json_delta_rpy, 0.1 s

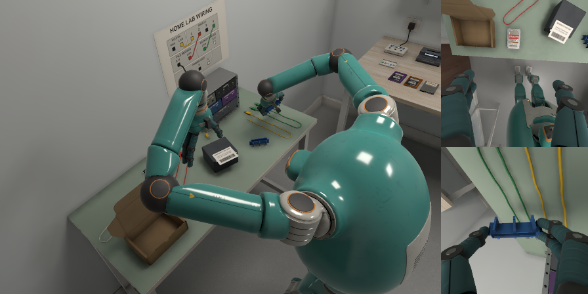R 548 -407 93, 23 -53 -82, 40 82 -41, 78, tips 0 -51 145, 12 45 146, -12 44 146. L 406 169 360, 0 0 -100, 0 -100 0, 126, tips 0 75 145, 12 -74 147, -12 -74 147. Base. Camera -170 645 1077, 52 -49 -70, -75 -66 -9

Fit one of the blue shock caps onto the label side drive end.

{"right": {"position": {"x": -3.3, "y": 9.2, "z": 2.4}, "rotation": {"roll": -2.2, "pitch": 2.7, "yaw": 7.5}, "grip": 0.50}}
